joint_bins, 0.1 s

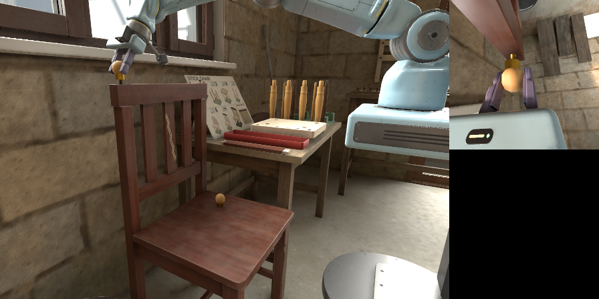R joints -18 64 21 45 -11 69 -86, 698 392 913, 2 50 -87, -100 2 -1, 32. Torso joints 483. Camera 115 873 892, 49 -83 -25, -86 -51 1

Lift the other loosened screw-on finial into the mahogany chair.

128 128 128 127 128 129 128 0 128
